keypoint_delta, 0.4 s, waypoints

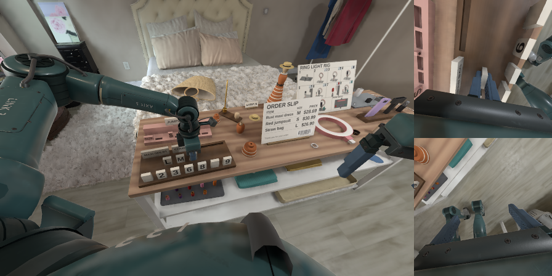R 323 241 142, 0 100 0, 96 0 -29, 110. L -55 440 357, 0 100 1, 24 1 -97, 10. Base. Head 17 44. Camera 1144, 0 70 72, 100 0 0

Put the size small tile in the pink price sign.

L488414508502499510499499487 B500500500
